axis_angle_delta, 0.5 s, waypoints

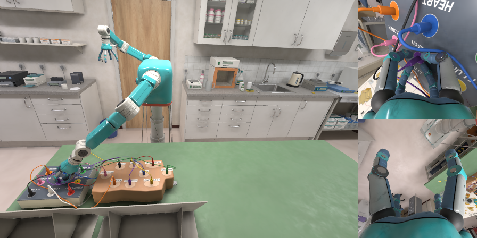R 398 -125 1394, -1 0 -100, 0 100 0, 126, tips 0 -73 123, 72 0 123, 0 72 123, -72 0 123. L 464 702 929, 61 16 -78, -33 -84 -43, 26, tips 0 18 122, 21 0 124, 0 -22 123, -18 0 122. Base. Camera -63 1352 1625, -9 -88 -47, -100 8 5

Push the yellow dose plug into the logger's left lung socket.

right position: 0.0 0.0 0.0; thumb: 0.0 0.0 0.0; middle: 0.0 0.0 0.0
left position: -2.0 -1.6 3.9; rotation: -0.77 -0.15 0.62 2.0; gripper: 2.7; thumb: 0.0 0.3 0.1; index: -0.1 0.0 0.0; middle: 0.0 0.1 0.0; ring: -0.2 0.0 0.1
base: 0.0 0.0 0.0
